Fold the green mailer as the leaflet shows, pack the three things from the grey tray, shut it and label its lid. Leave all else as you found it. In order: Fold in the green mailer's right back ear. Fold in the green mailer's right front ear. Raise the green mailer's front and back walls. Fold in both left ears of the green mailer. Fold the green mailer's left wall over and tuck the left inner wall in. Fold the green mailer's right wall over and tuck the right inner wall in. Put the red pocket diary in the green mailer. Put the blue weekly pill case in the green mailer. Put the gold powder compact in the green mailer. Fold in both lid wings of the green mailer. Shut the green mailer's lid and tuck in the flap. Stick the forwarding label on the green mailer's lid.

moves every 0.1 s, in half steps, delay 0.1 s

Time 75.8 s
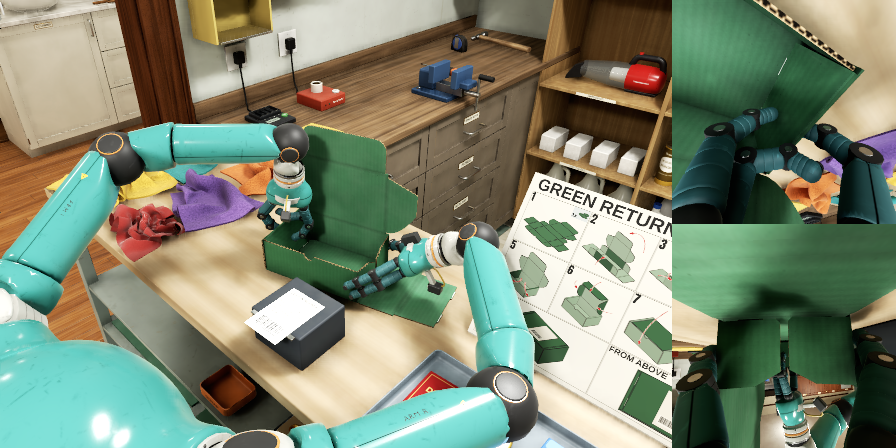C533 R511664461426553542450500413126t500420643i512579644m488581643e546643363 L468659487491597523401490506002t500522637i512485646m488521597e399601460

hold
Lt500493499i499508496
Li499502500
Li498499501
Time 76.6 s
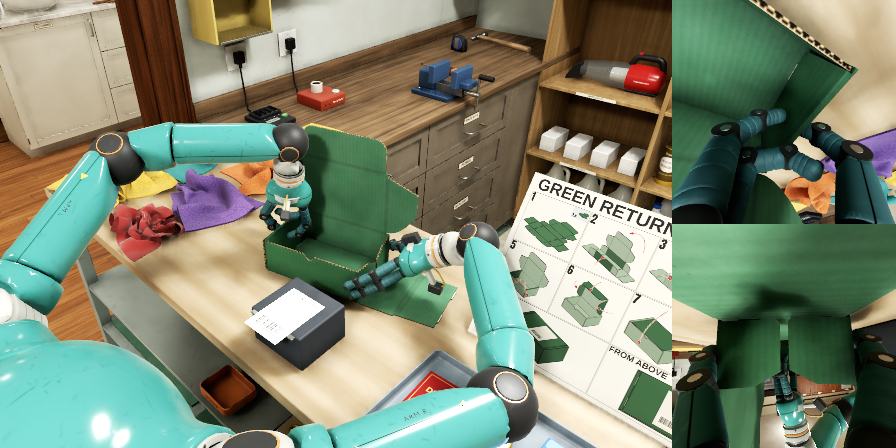C533 R511664461426553542450500413126t500420643i512579644m488581643e546643363 L468659487491597523401490506000t500518640i512494643m488522598e399601460

L502510498
L502518498
L500526496
L500530496m500499502
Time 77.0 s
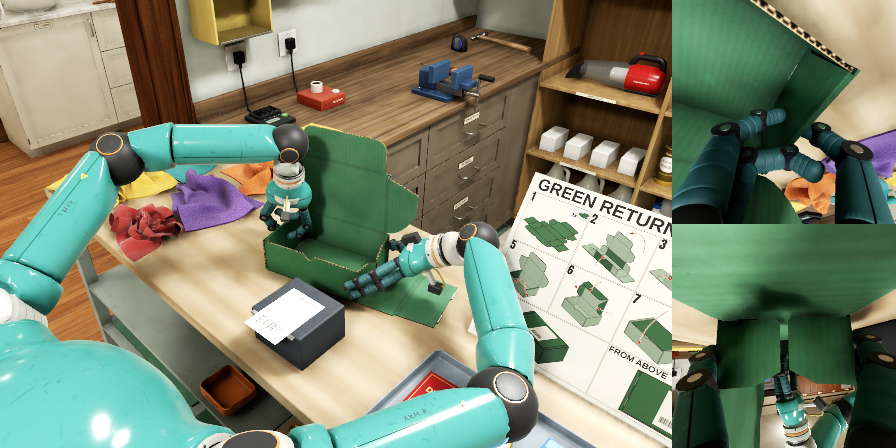C533 R511664461426553542450500413126t500420643i512579644m488581643e546643363 L468659487492597523401490506000t500518640i512494644m488523596e399601460

L500530498500498508500i500505498m500497505
L502528498500496514500m500496510
L502530498500496518500i500506497m500494513
L502530498500496518500
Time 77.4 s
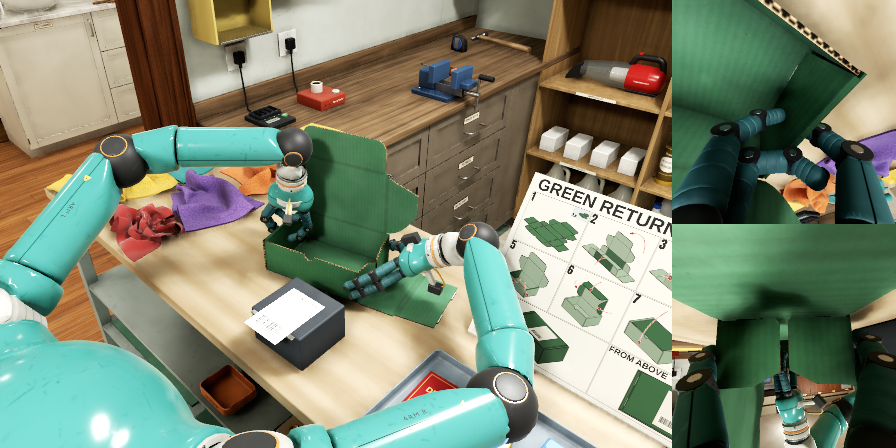C533 R511664460426553542450500413126t500420643i512579644m488581643e546643363 L468661487487596524401486505000t500518640i512493644m488524591e402602460

L502530500500496520500
L502530500500498516500
L500520500498502498500
L498512498496506482500
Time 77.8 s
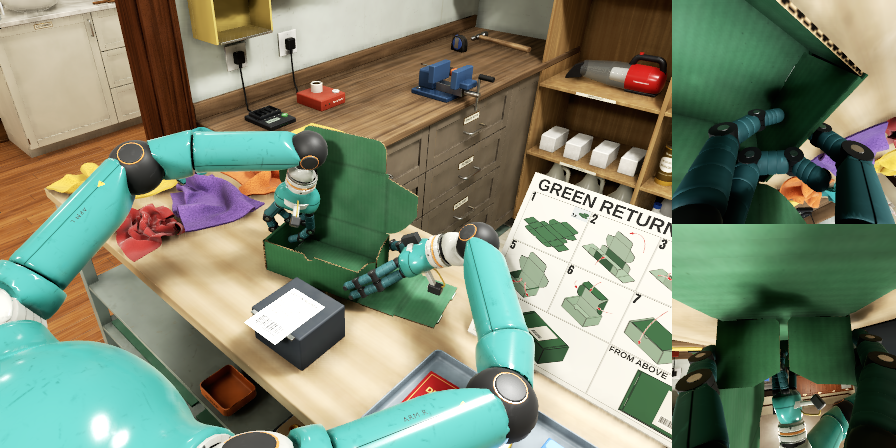C533 R511664460426553542450500413126t500420643i512579644m488581643e546643363 L468661487476594524403475502000t500519641i512492643m488524590e409604457

L496518498496506484500m500497508
L498528498498502494500m500497511
L500538498m500495512
L500544498m500494514e502508502
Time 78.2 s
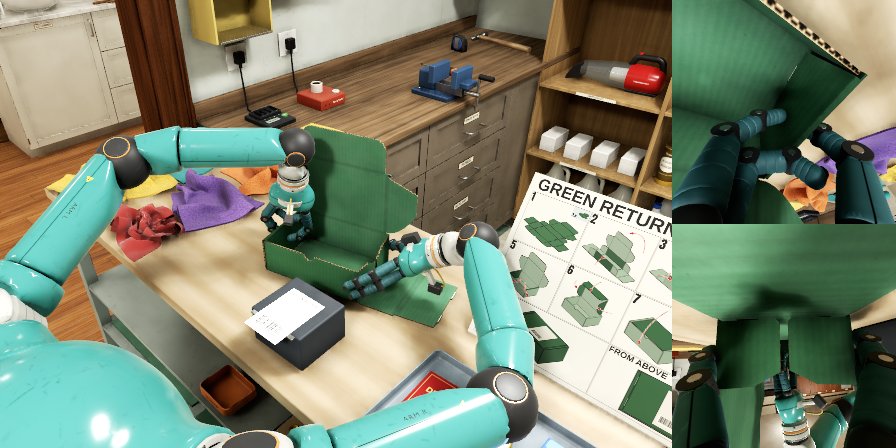C533 R511664460426553542450500413126t500420643i512579644m488581643e546643363 L468661487487596524401485505000t500519641i512495643m488523592e402603460

L498544498m500493514e502510504
Lm500493514
hold
hold
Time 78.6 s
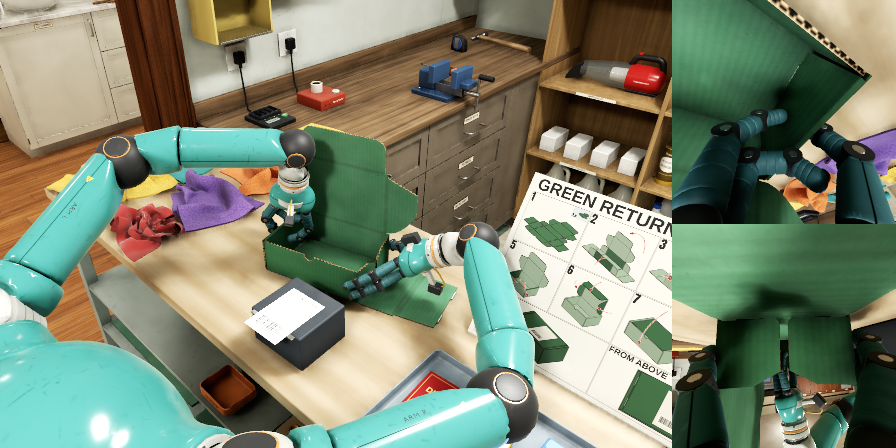C533 R511664460426553542450500413126t500420643i512579644m488581643e546643363 L469661487487596524401486505000t500520641i512495642m488523590e402602459

Li500488502m500497511
Li500489501m500495513
Li500489500m500494514
Li500487501m500494514
Li500492501
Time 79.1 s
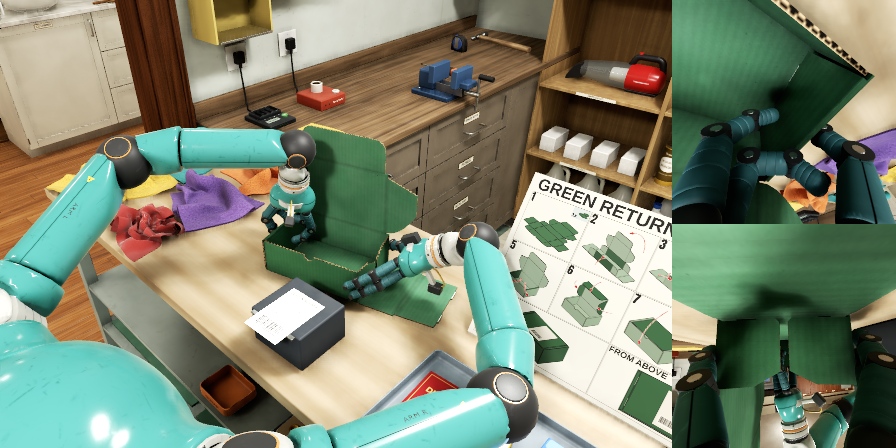C533 R511664460426553542450500413126t500420643i512579644m488581643e546643363 L469661487487596524401485505000t500520641i512486643m488523587e403603459

Lm500494514
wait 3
L498540496
L498544496
L498544498498500504500
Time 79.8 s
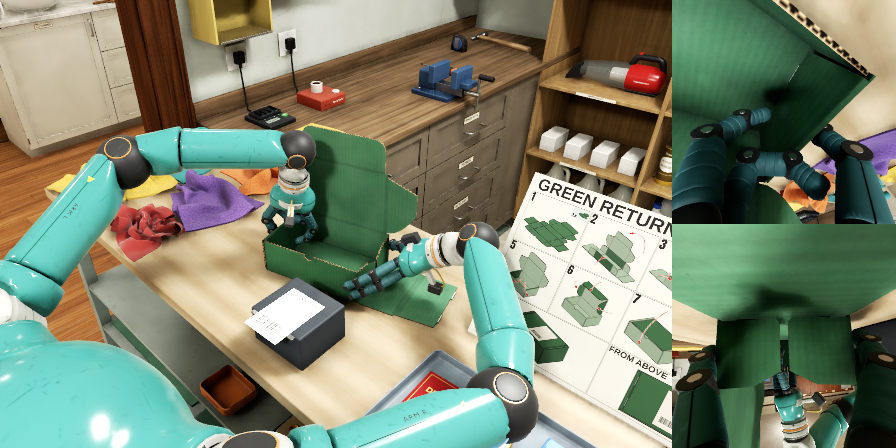C533 R511664460426553542450500413126t500420643i512579644m488581643e546643363 L468662487486596524401485505003t500520641i512478644m488521585e403603459

L498542496498498508500
L500542496498498510500
L498538498498498510500
L498526498498500504500
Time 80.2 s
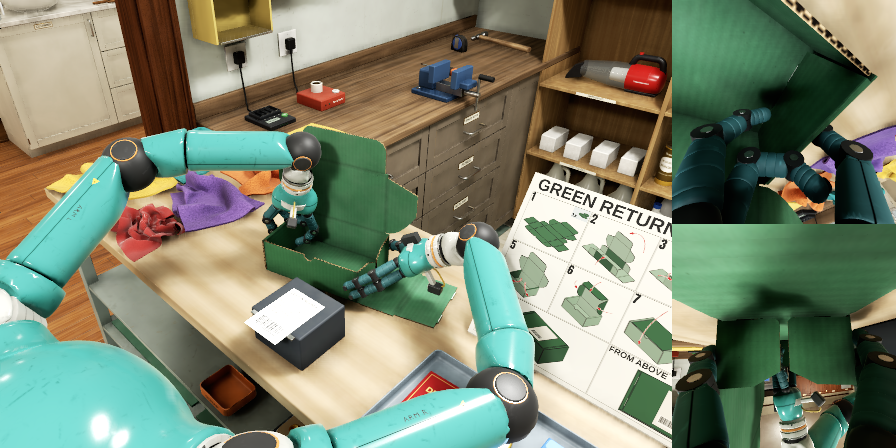C533 R511664460426553542450500413126t500420643i512579644m488581643e546643363 L468662487481595524402480503003t500519641i512478644m488522584e405603458

L496512498
L494500500498502496500
L494492502
L498496502498500496500i500501501m500500507
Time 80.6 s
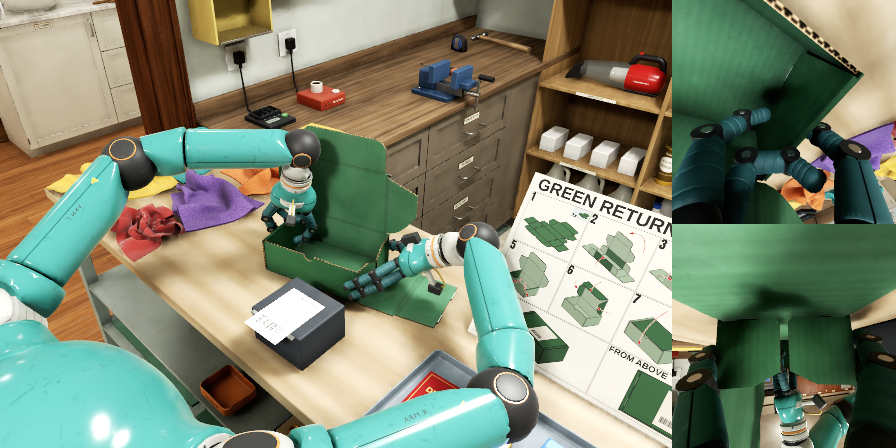C533 R511664460426553542450500413126t500420643i512579644m488581643e546643363 L467660487482595524402480504001t500517640i512478644m488520592e405603458

L500502502m500502505
Lm500504502
Lm500504502
Li500502499m500504503
